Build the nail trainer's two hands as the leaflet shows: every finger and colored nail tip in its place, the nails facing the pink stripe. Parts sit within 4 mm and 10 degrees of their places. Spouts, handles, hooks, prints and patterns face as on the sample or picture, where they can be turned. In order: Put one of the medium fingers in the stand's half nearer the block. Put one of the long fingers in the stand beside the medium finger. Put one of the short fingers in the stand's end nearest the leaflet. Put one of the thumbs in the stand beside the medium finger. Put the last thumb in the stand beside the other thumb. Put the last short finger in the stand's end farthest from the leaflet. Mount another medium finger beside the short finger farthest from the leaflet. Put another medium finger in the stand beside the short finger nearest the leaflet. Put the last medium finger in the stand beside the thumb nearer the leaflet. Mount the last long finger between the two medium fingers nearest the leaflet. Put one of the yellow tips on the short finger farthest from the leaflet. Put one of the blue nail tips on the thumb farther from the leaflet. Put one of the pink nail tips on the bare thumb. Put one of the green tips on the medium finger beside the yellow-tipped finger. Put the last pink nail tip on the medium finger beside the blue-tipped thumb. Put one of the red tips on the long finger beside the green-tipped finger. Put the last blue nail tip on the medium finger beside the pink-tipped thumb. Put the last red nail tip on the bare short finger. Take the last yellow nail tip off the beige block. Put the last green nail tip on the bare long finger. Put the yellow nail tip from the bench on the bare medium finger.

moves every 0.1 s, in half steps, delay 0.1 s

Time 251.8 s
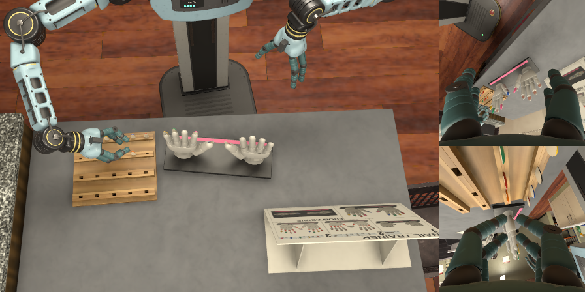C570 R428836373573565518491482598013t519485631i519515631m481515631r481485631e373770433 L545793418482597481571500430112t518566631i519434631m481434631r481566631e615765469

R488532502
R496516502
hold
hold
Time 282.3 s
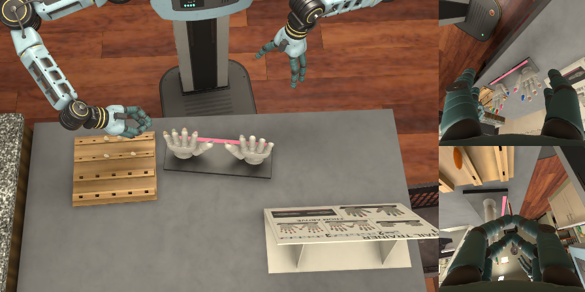C570 R447824389573566518492483598000t519494630i519507631m481505630r481495630e369767442 L545793418482597481571500430112t518566631i519434631m481434631r481566631e615765469

R603392485502502504500t500520488i500469478m500470479r500530479e529476441 Le501500497
R626400481503502505500t500522486i500466474m500467475r500533475e548472417
R641410478503502505500t500520489i500469478m500470479r500530479e564464401
R647422477503502505500t500522487i500466474m500467475r500533475
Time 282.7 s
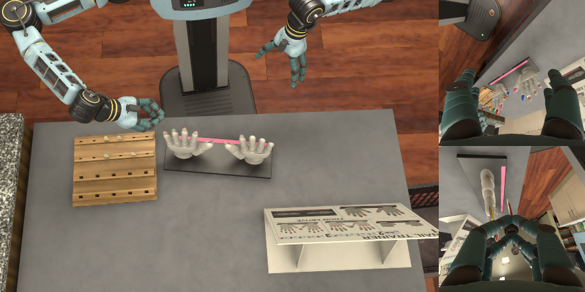C570 R463807386571568518493481598000t519495630i519507630m481505630r481495630e374763431 L545793418482597481571500430112t518566631i519434631m481434631r481566631e615765469

R651430476503502505500t500524485i500463470m500464471r500536471
R654436477503504505500t500525483i500462468m500463469r500537469
R658442475503504505500
R659450474503504505500
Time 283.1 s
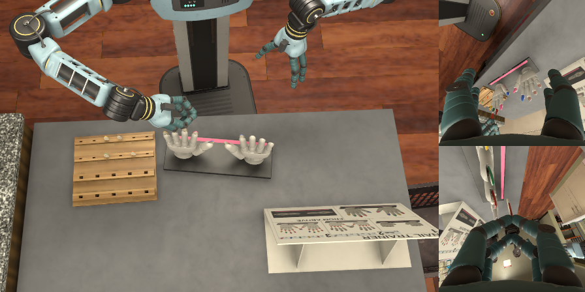C570 R487796381568570519495479598000t519495630i519506630m481505630r481496630e390757415 L545793418482597481571500430112t518566631i519434631m481434631r481566631e615765469

R662456475503504505500e641458429
R664464474503504505500 Le501494502
R664470474500504504500
R664482474500504504500
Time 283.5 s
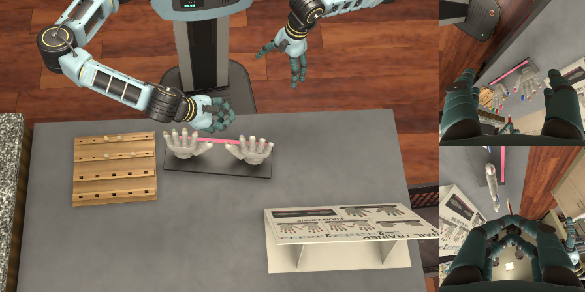C570 R513789376566573520497476597000t519495630i519506630m481505630r481496630e414750404 L545793418482597481571500430112t518566631i519434631m481434631r481566631e615765469

R662496475500504504500
R643518479502504504500
R617538484
R575558491
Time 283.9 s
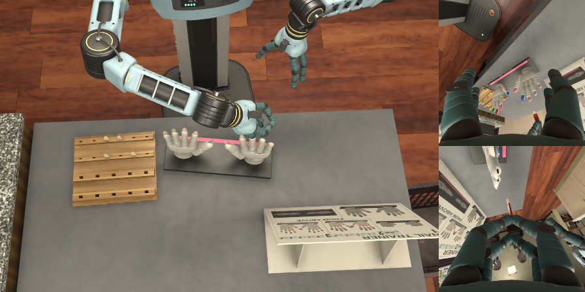C570 R538788372563575520499475597000t519495630i519506630m481505630r481496630e440751401 L545793418482597481571500430112t518566631i519434631m481434631r481566631e615765469

R537572496
R506578499497502499500
R492578502
R489570504t500520488i500467475m500468476r500531476
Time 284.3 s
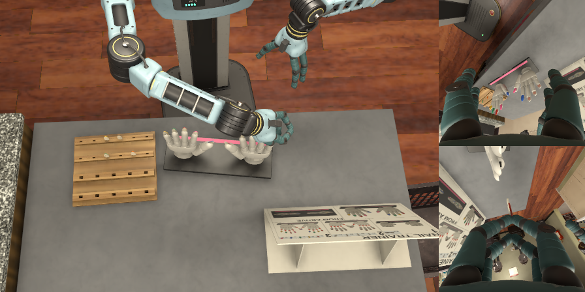C570 R545799371564575520500475597000t519495629i519506630m481505630r481496630e445757401 L545793418482597481571500430112t518566631i519434631m481434631r481566631e615765469

R489562506t500514493i500474483m500475484r500524484
R491544505t500510495i501480488m500482489r500518489
R493530504
hold
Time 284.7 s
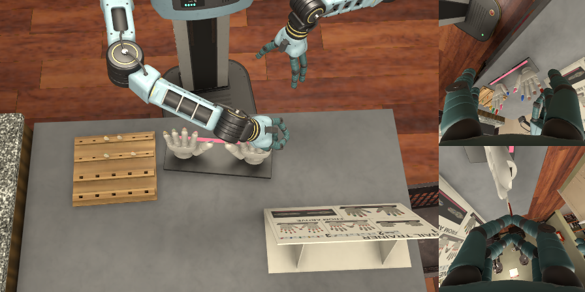C570 R544809372564575519500475597000t519494630i519507630m481505630r481495630e443761400 L545793418481596481571500430112t518566631i519434631m481434631r481566631e615765469

hold
hold
R496500502
hold
hold
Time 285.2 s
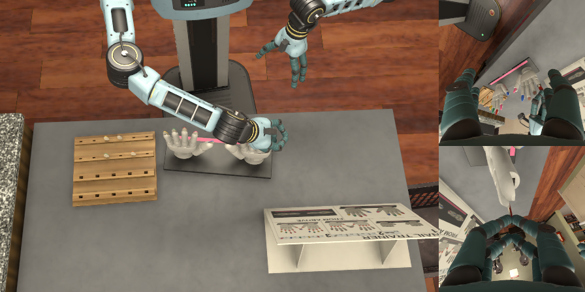C570 R544811372564575519500475597000t519494630i519507630m481505630r481495630e443761400 L545793418481596481571500430112t518566631i519434631m481434631r481566631e615765469

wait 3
R496498502
R495498503
hold
hold
R496498502
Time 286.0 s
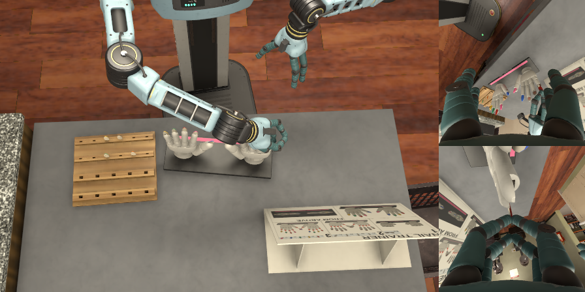C570 R543811372564575519500475597000t519494630i519507630m481505630r481495630e442761400 L545793418481596481571500430112t518566631i519434631m481434631r481566631e615765469

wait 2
R497500499
R498504496501498497500
R498506496
R496506497
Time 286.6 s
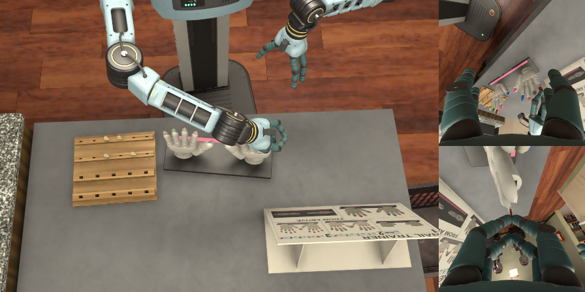C570 R543811371564574520499475597000t519494630i519507630m481505630r481495630e443762400 L545793418481596481571500430112t518566631i519434631m481434631r481566631e615765469

R496506500
R496506502
R496508502
R497510504
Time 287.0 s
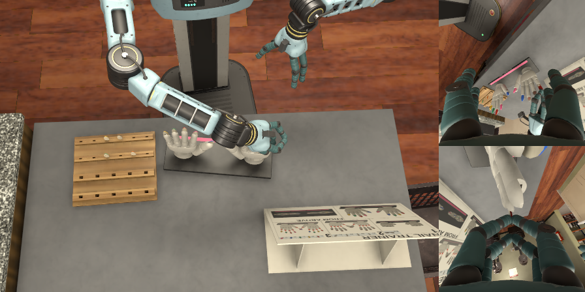C570 R543812371564574520499475597000t519494630i519507630m481505630r481495630e443763400 L545793418481596481571500430112t518566631i519434631m481434631r481566631e615765469

R498512505495502503500
R498514508492504507500
R499520507t500514493i501475484m500477486r500523486
R498522505t500516492i501471481m500473483r500526483
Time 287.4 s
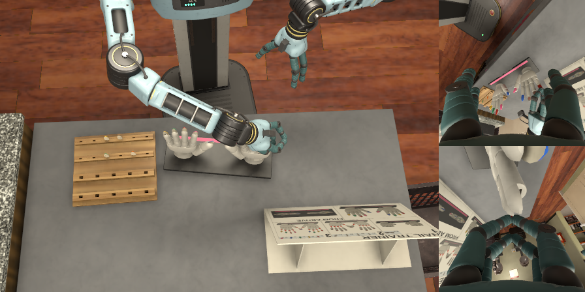C570 R543814371563576517501478597000t519494630i519507630m481505630r481495630e443762400 L545793418481596481571500430112t518566631i519434631m481434631r481566631e615764469

R498520501t500519490i501468477m500470479r500530479
Rt500521488i501465473m500467475r500533475
R498514501t500523486i501462469m500464471r500536471
R498512501t501524485i501461466m500463469r500537469
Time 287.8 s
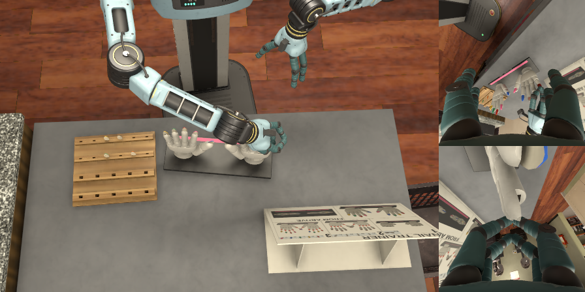C570 R543815371562576516501478598000t518495629i519507630m481505630r481496630e443763400 L545793418481596481571500430112t518566631i519434631m481434631r481566631e615765469

hold
hold
R496506502t500513493i500477486m500479487r500521487
R496500502t499500500i500500501m500500501r500499500
Rt500498500i500502500m500502500r500498500
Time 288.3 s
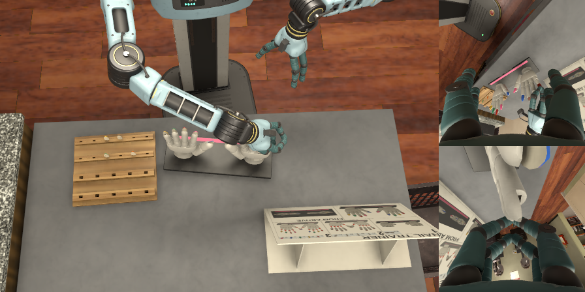C570 R544815371562577516501478598000t517494630i519508631m481506630r481495630e443763400 L545793418481596481571500430112t518566631i519434631m481434631r481566631e615765469

R498496501t500496500i500503500m500504500r500496500
R502478504i500502499
R502456504
R493432504m500502500r500498500
